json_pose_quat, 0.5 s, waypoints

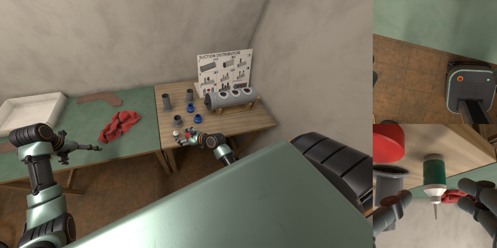R 447 -147 69, 68 44 -59, -54 84 0, 50, tips 0 -34 145, 12 33 146, -12 34 146. L 520 351 120, 9 0 -100, 0 -100 0, 126, tips 0 75 145, 12 -74 147, -12 -74 147. Base. Head -24 56. Camera 117 -28 714, 51 -23 -83, -41 -91 0
{"right": {"position": [0.447, -0.147, 0.069], "rotation": [0.434, -0.251, 0.856, 0.128], "gripper": 0.050, "thumb": [0.000, -0.034, 0.145], "index": [0.012, 0.033, 0.146], "middle": [-0.012, 0.034, 0.146]}, "left": {"position": [0.520, 0.351, 0.120], "rotation": [0.000, 0.999, 0.000, 0.043], "gripper": 0.126, "thumb": [0.000, 0.075, 0.145], "index": [0.012, -0.074, 0.147], "middle": [-0.012, -0.074, 0.147]}, "base": [0.000, 0.000, 0.000], "head": [-0.420, 0.981]}

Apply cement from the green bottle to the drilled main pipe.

{"right": {"position": [0.482, -0.124, 0.038], "gripper": 0.046, "thumb": [0.000, -0.033, 0.146], "index": [0.012, 0.031, 0.146], "middle": [-0.012, 0.031, 0.146]}, "left": {"position": [0.520, 0.351, 0.119]}}
